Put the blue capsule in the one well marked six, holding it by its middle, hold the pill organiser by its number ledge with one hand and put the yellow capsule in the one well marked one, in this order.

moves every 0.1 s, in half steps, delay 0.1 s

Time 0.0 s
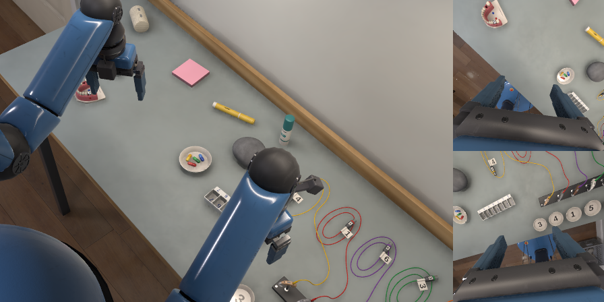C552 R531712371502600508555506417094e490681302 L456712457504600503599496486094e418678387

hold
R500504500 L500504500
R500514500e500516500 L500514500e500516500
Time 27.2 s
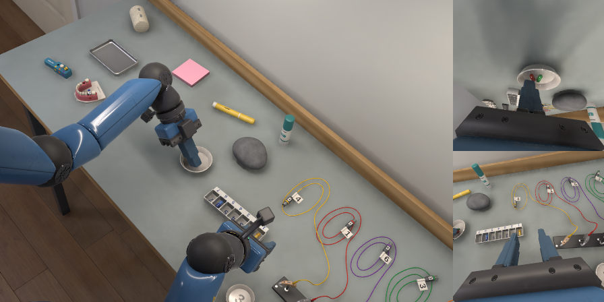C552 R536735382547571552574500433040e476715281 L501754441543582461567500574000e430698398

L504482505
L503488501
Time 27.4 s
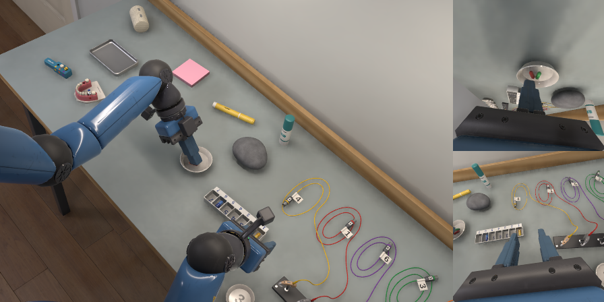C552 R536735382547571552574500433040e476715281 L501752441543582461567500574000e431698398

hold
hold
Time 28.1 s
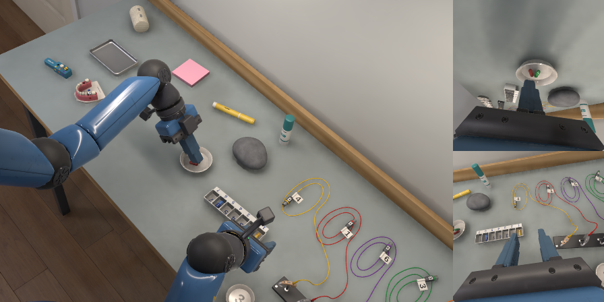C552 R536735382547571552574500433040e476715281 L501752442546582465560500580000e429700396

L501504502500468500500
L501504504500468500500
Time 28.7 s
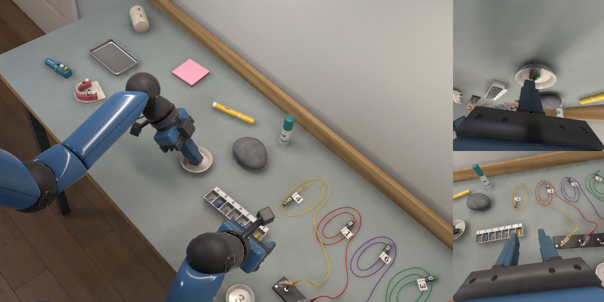C552 R536735382547571552574500433040e476715281 L502753443555582483529500596000e424706387

L501506502
L501506502
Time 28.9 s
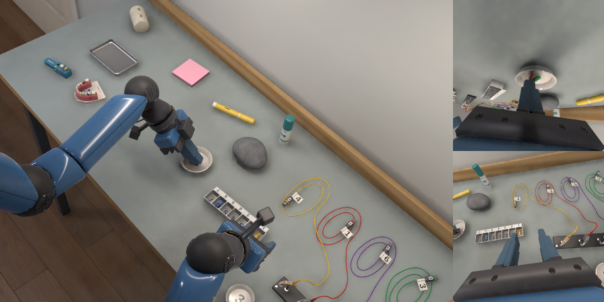C552 R536735381547571552574500433040e476715281 L502754443555582485526500596000e423706387

L499504498
hold
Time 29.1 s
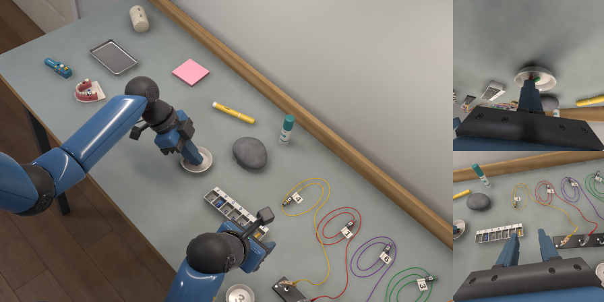C552 R536735382547571552574500433040e476715281 L502755443555582485526500596000e423706387

L498502494
L498502492
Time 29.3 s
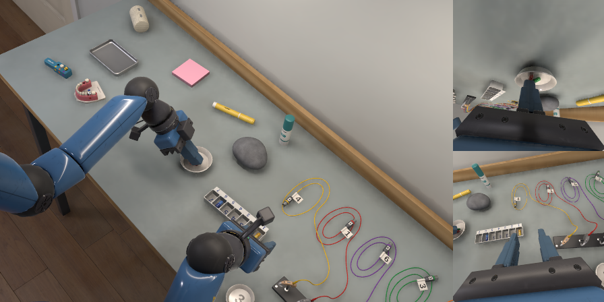C552 R536735381547571552574500433040e476715281 L502755443555582485526500596000e423706386

L498502492
L498502492
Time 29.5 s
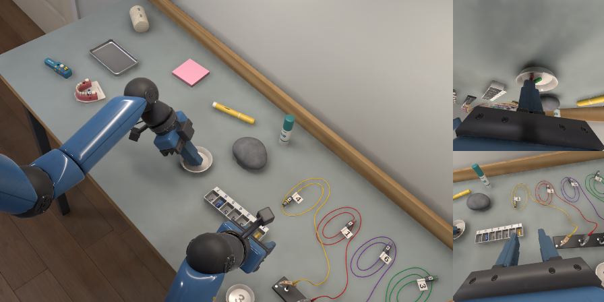C552 R536735381547571552574500433040e476715281 L502755442555582485526500596000e423706386

L498502494
L499502496
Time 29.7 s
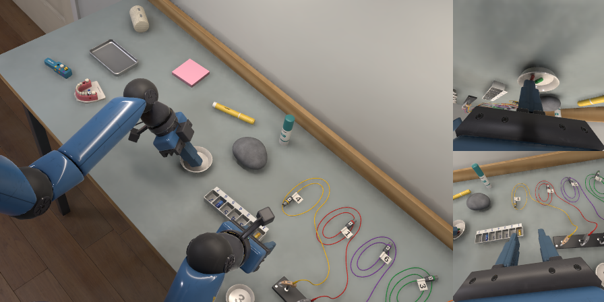C552 R536735381547571552574500433040e476715281 L501755441555582485526500596000e422707385

hold
hold
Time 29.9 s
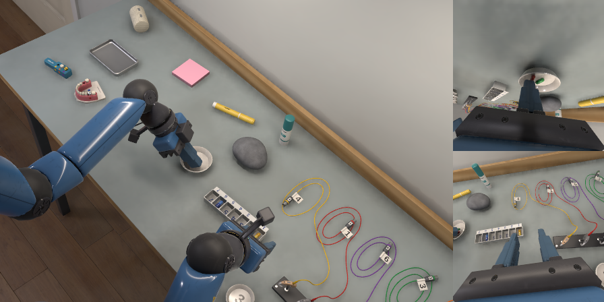C552 R536735381547571552574500433040e476715281 L501755441555582485526500596000e422707385

L500496500
L500492500
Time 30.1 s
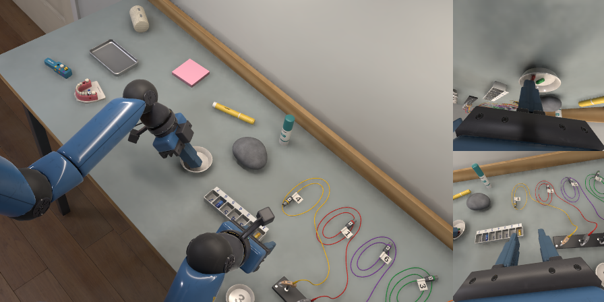C552 R536735381547571552574500433040e476715281 L501755441555582485526500596000e422707385

L500484500
L500480500
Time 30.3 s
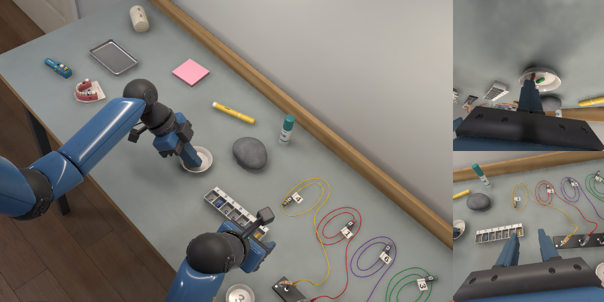C552 R536735382547571552574500433040e476715281 L501754441555582485526500596000e422707385

L500486500
hold
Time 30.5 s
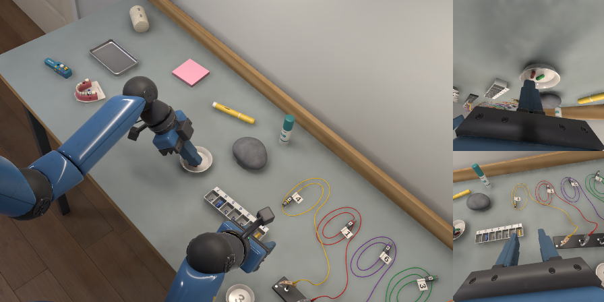C552 R536735382547571552574500433040e476715281 L501752441555582485526500596000e422707385

L500498500
hold
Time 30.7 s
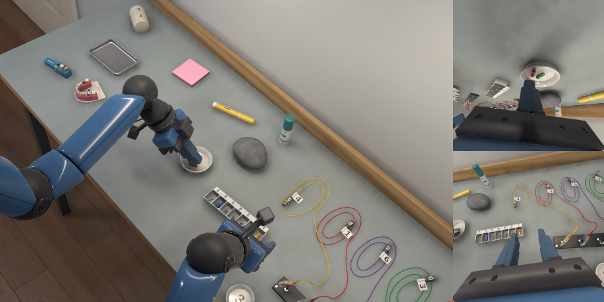C552 R536735382547571552574500433040e476715281 L501751441555582485526500596000e422707385

hold
L480476504500500500540
L459450511
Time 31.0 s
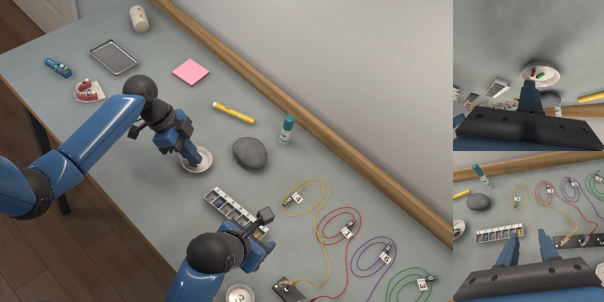C552 R536735382547571552574500433040e476715281 L501751441555582485526500596000e422707385

L448436514
L446434515
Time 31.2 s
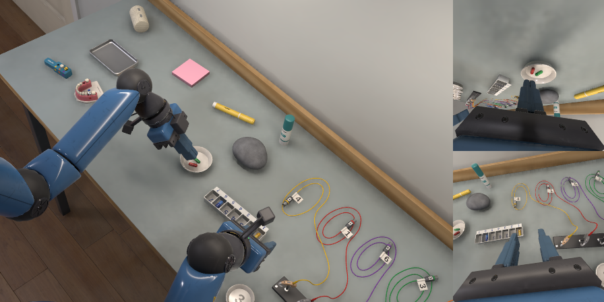C552 R536735382547571552574500433040e476715281 L497746442555582485526500596007e420707385

L456448514
L469464510
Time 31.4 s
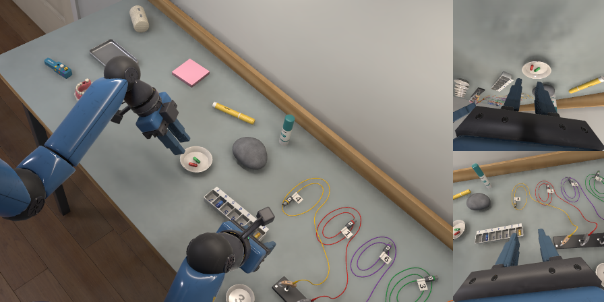C552 R536735381547571552574500433040e476715281 L491739444555582485526500596036e419708385

L485480505
hold
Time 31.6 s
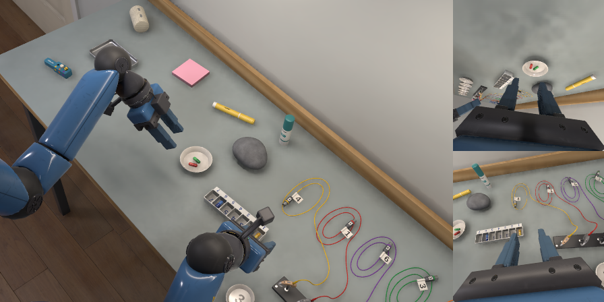C552 R536735382547571552574500433040e476715281 L487735445555582485526500597040e418708386

hold
hold
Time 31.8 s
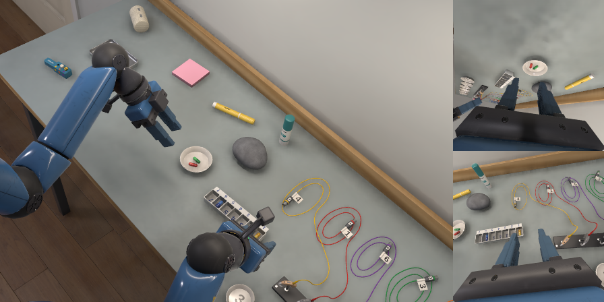C552 R536735382547571552574500433040e476715281 L487734445555582485526500596040e418708386

hold
hold
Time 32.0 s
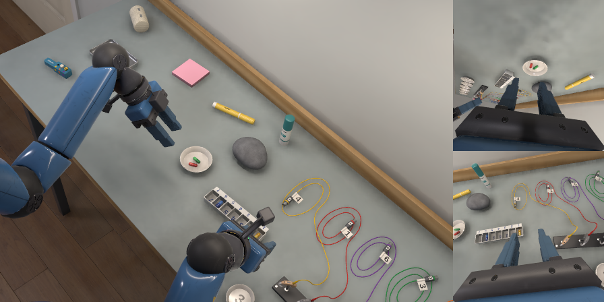C552 R536735381547571552574500433040e476715281 L487734445555582485526500596040e418708386

hold
hold
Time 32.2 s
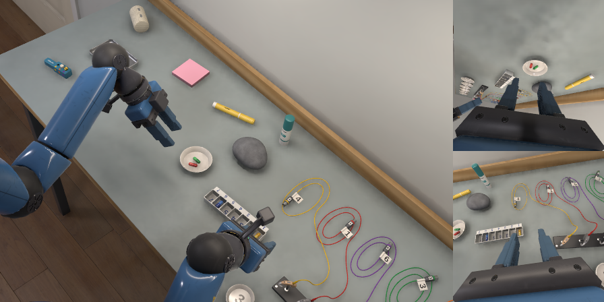C552 R536735382547571552574500433040e476715281 L487734445555582485526500596040e418708386

hold
hold
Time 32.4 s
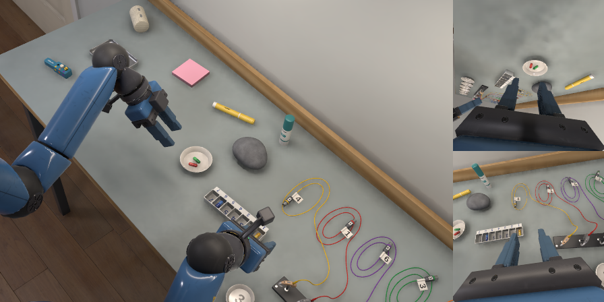C552 R536735382547571552574500433040e476715281 L487734445555582485526500596040e418708386

done
